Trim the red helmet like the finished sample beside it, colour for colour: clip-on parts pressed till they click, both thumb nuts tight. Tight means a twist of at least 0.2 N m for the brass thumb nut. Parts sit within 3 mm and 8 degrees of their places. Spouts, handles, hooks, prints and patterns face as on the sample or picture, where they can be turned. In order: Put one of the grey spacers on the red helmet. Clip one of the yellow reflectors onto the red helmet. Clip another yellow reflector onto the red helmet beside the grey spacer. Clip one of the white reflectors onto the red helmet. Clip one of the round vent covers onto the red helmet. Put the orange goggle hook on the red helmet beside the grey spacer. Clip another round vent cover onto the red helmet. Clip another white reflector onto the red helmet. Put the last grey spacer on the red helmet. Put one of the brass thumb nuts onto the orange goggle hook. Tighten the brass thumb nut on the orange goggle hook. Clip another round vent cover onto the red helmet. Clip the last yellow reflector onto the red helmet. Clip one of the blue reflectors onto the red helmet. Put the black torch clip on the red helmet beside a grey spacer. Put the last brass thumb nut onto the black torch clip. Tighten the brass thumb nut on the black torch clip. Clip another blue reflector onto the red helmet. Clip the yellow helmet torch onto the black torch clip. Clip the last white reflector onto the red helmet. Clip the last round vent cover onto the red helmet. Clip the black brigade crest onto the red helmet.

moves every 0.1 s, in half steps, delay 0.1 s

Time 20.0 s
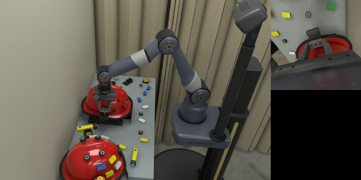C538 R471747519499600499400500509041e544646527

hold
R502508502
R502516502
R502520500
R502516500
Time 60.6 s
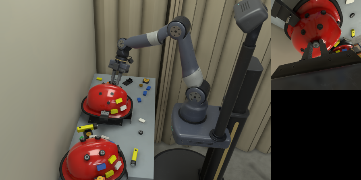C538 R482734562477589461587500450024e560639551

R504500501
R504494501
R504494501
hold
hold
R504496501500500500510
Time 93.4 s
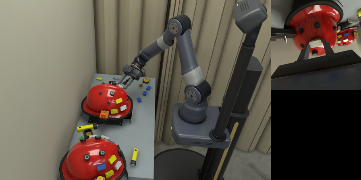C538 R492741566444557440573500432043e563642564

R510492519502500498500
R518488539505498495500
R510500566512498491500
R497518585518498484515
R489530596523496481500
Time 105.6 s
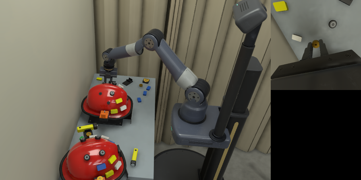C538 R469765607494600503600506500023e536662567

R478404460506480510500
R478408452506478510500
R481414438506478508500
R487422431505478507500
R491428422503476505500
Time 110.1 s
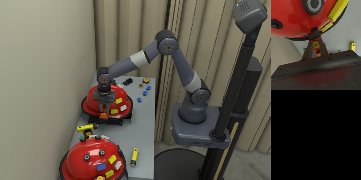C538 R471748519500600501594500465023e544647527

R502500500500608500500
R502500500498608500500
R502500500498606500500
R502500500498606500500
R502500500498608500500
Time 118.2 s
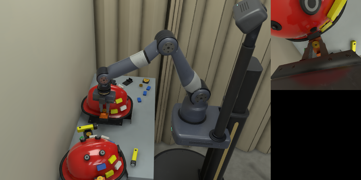C538 R471748519501600501596500471023e543647527

R501498504500610500500
R501498504500610500500
R501498504498610500500
R501498504498608500500
R501498504498610500500
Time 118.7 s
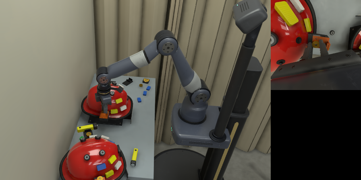C538 R471748519501600500526500403023e543647527

R501498504498610500500
R501498504498610500500
R501498504498610500500
R502498502498610500500
R502498502500610500500
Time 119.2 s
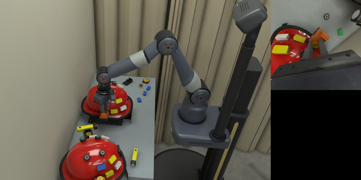C538 R471749519501600499432500427023e543647528

R502498502500610500500
R502498502500610500500
R502498502500610500500
R502498502500610500500
R502498502500608500500
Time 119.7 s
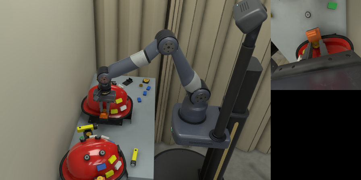C538 R471749519499600499402500520023e544646527

R502498502500608500500
R502498502498602500500
R502498502498578500500
R502498502500548500510
R502498502500522500505
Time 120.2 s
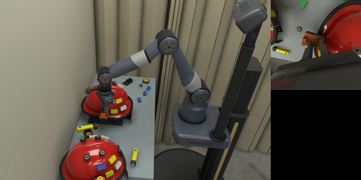C538 R471749519499600500456500590023e544646527

hold
hold
hold
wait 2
R502498502500454500500
R502500500502410500500
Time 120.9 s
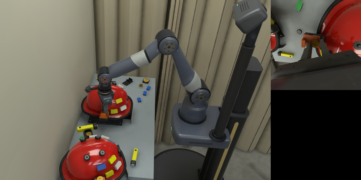C538 R471749519499600500461500592028e544646527

R502500500502394502500
R502500500500392502500
R502498502500390500500
R502498500500392500500
R502498500500392500500
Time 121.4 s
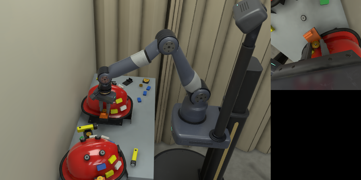C538 R471749519499600499404499528028e544646528

R502498502502392500500
R502498500502392500500
R502500500500392500500
R502500500500392500500
R502498502500390500500
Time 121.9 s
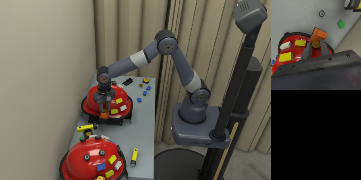C538 R471749519501600499433500426028e543647527

R504498501500390500500
R503500503500392500500
R502500502502392502500
R502498502502392502500
R502498500500392500500
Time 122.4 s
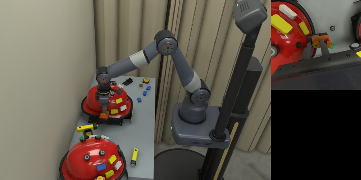C538 R471749520501600500518500402028e543647527

R502498500500392500500
R502498500500390500500
R502498500502392500500
R502500502502394500500
R502500502500390500500
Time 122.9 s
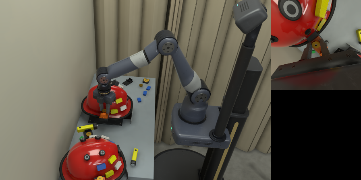C538 R471749519501600501593500462028e543647527

R502498502500390500500
R502498502500392502500
R502498500500392502500
R500498500502390502500
R500498500502392500500
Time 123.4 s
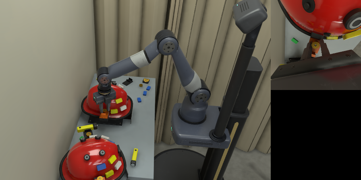C538 R471749520499600501574500567028e544646527

R502498500500398500500
R502498502500424500500
R502498502500452500500
R502498500500478500500
hold
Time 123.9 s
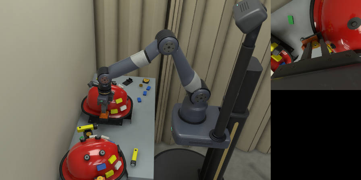C538 R471749520499600501513499599028e544646527

hold
R502498500500500502472
hold
hold
hold
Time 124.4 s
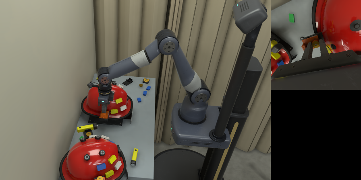C538 R471749519498600500512500599024e544646527

hold
hold
R502498502500546500500
R502498502500590500500
R502498502500606500500
R501498504500608500500
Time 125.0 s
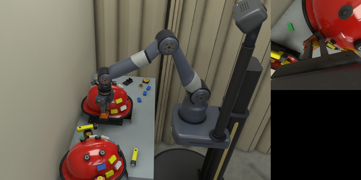C538 R471749519498600501552500585024e544646527

R501498504498608500500
R501498504498608500500
R501498504500610500500
R501498504500610500500
R501498504500608500500
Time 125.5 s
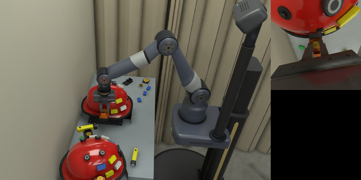C538 R471749519500600502600500501024e543647527

R501498504500608500500
R501498504498610500500
R501498504498610500500
R502498502498608500500
R502498502498608500500
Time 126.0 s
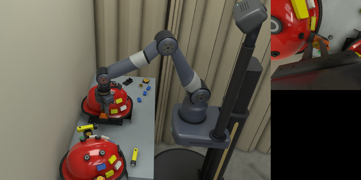C538 R471749519501600501545500411024e543647527

R502498502498610500500
R502498502498608500500
R502498502498608500500
R502498502498610500500
R502498502498610500500
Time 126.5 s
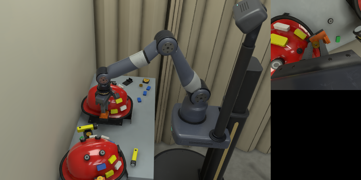C538 R471749519501600500457501410024e543647527

R502498502498608502500
R502498502498610502500
R502498502498608502500
R502498502498608502500
R502498502498610502500
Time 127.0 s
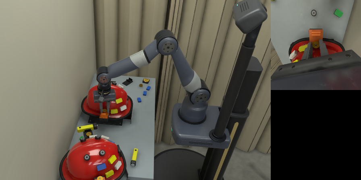C538 R471749519500600498401500489024e543647528

R502498502500610502500
R502498502500608500500
R502498502500608500500
R502498502500604500500
R502498502500578500500
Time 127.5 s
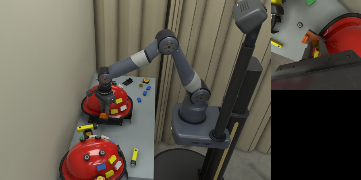C538 R471749519498600499438499579024e544646527

R502498502500546500510
R502498502500522500504
hold
hold
hold
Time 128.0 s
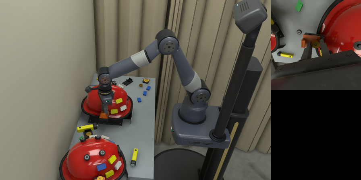C538 R471749519498600500465499594028e544646527

hold
R502500500500454500500
R502500500500410500500
R502498502500394500500
R502498502500392500500
R502498500500390502500
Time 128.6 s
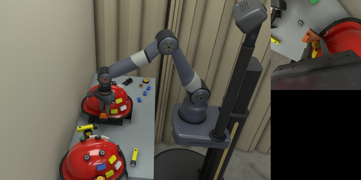C538 R471749519499600499417500556028e544646528

R504500501500390502500
R504498501502392500500
R502498500502392500500
R502498500500392500500
R502500502500390500500
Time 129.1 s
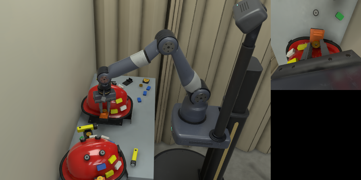C538 R471749519500600498413499450028e543647528

R502500502500390500500
R502498500502390500500
R504498501502392500500
R504498501500392500500
R502500502500392500500
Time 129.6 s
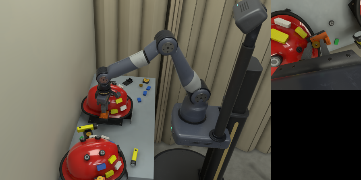C538 R471749519502600500488500401028e543647527

R502500502500392500500
R502498502500392500500
R502498502502392502500
R500498500502392502500
R502498500500392500500
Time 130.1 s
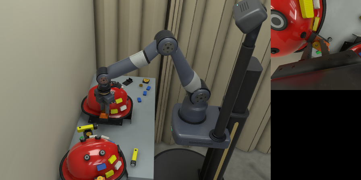C538 R471749520501600501577500437028e543647527

R502498502500390500500
R502500502502390500500
R502500500502392500500
R502498500500392500500
R502498502500392500500
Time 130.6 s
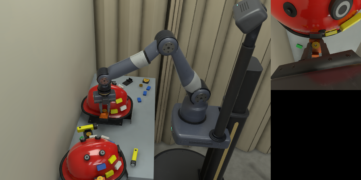C538 R471749519500600502595499532028e543647527

R500498502500392502500
R500498500500392502500
R502498500502396500500
R502498500502422500500
R502498500500454500500
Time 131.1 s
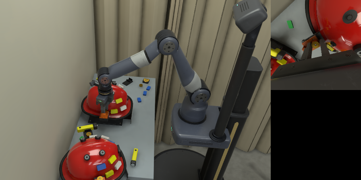C538 R471749519498600501522499598028e544646527

R502498502500478500500
hold
hold
R502500500500502502472
hold
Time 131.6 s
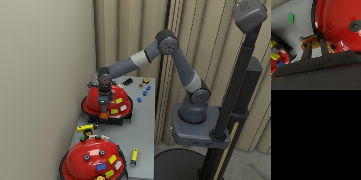C538 R471749519498600501513499599026e544646527

R502498502500500500500
hold
hold
hold
R502498502500544500500
R502498502500590500500
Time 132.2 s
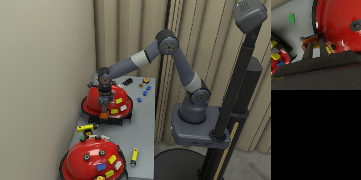C538 R471749519498600501524499597022e544646527

R501498504500608500500
R501498504500608500500
R501498504498608500500
R501498504498608500500
R501498504500608500500
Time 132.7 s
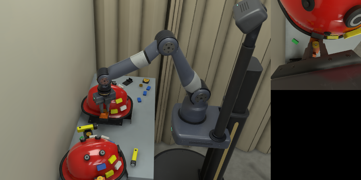C538 R471749519500600502591499541022e544647527

R501498504500610500500
R501498504500610500500
R502498502500608500500
R502498502498608500500
R502498502498610500500
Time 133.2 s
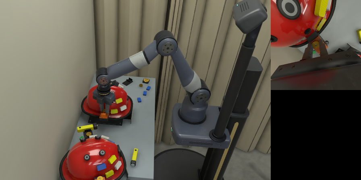C538 R471749519502600502577500436022e543647527

R502498502498610500500
R502498502498608500500
R502498502498608500500
R502498502498608500500
R502498502498610500500
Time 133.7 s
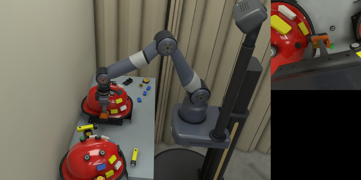C538 R471749519502600500496500400022e543647527

R502498502498610500500
R502498502498608502500
R502498502498610502500
R502498502498610502500
R502498502498610502500
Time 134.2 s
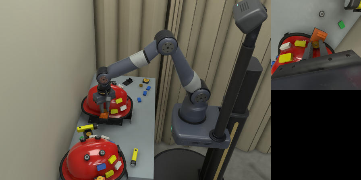C538 R471749519501600498413500451022e543647528

R502498502498608502500
R502498502498608502500
R502498502498608500500
R502498502498608500500
R502498502500608500500
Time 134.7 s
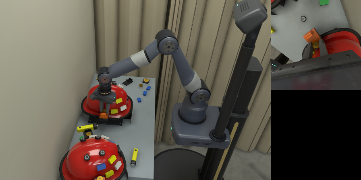C538 R471749519498600498417499556022e544646528

R502498502500604500500
R502498502500578500500
R502498502500546500510
R502498502500522500506
hold
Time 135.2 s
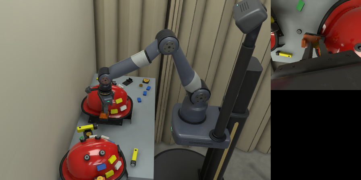C538 R471749519497600500463499593027e544646527

hold
hold
hold
R502498500500458500500
R502498500500416500500
R502500502500400500500
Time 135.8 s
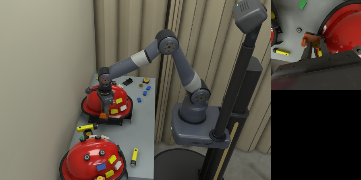C538 R471749519498600500446499584028e544646527

R503500503500398502500
R504498501500398502500
R502498500502400500500
R502498500502398500500
R502498500500398500500
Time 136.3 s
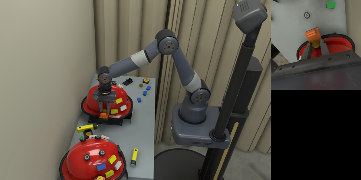C538 R471749519499600498400499496028e544646528

R502498500500398500500
R502500500500398500500
R502498500500400500500
R504498501500400500500
R504500501502400500500
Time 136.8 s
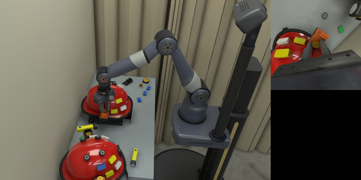C538 R471749519502600498445499417028e543647528

R502500502502398500500
R502498502500398500500
R502498502500398500500
R502498502500400502500
R502500502500398502500
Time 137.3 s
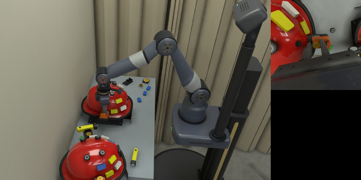C538 R471749519503600500527499404028e542647527

R502498502502400500500
R502498500502398500500
R502498500500398500500
R502500502500402500500
R502500502500430500500
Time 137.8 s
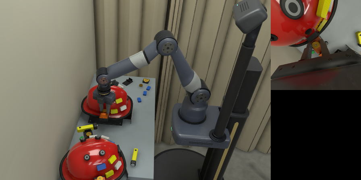C538 R471749520501600502596499473028e543647527

R502498502500456500500
R502498500500480500500
hold
hold
R502498502500500502472
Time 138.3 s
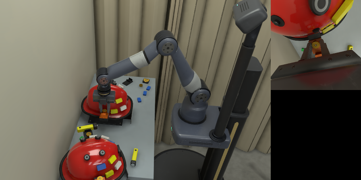C538 R471749520501600502600499493028e543647527

hold
hold
hold
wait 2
R503498503500546500500
R504498501500590500500
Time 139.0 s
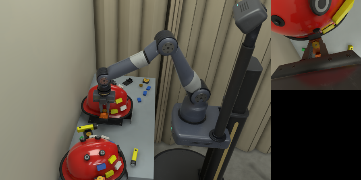C538 R471749520501600502599500489024e543647527

R504498501500606500500
R504498501500610500500
R504498501498610500500
R502498500498610500500
R502498500498610500500
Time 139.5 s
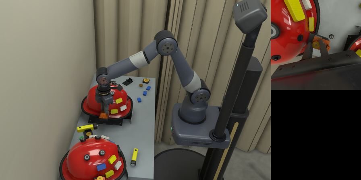C538 R471749519502600501545500411024e543647527

R502498500498610500500
R502498500498610500500
R502498500498612500500
R502498500498610500500
R502498500498610502500
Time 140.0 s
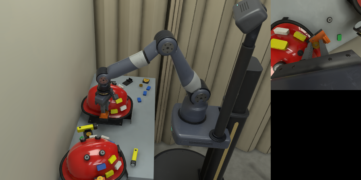C538 R471749519502600499439500421023e543647527

R500498500498610500500
R500498500498606500500
R502498502500580500500
R502498500500552500500
R502498500500526500500
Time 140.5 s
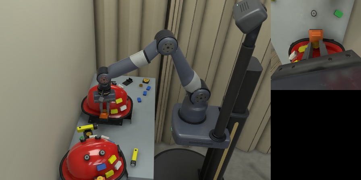C538 R471749519500600498402500483023e543647528

hold
hold
R500496502500502502510
R500496502500500500505
hold
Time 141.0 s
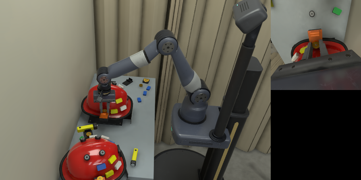C538 R471749519500600498401500489027e543647528

hold
hold
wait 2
R506476499502496502500
R515458497503490503500
R540460486505482503500
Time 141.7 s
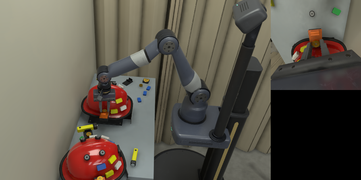C538 R471746519499600499401499487028e544646527

R561478475507472504514
R570500464509468506500
R564518461511466507500
R552534459511466507500
R536542459509466504500
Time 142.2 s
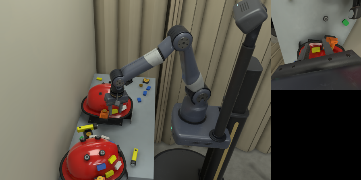C538 R487745510494600506408497460042e557639524

R518552459509466504500
R499558459509466506500
R478558462509468506500
R464556469509468506500
R450554474509466506500
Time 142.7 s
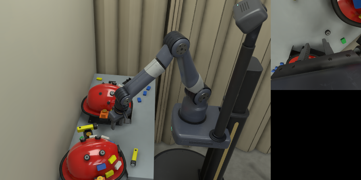C538 R487760499486598512425498434042e553643516

R445550479509468506500
R450542487507476506500
R463532492505482503500
R480516498
R494504501
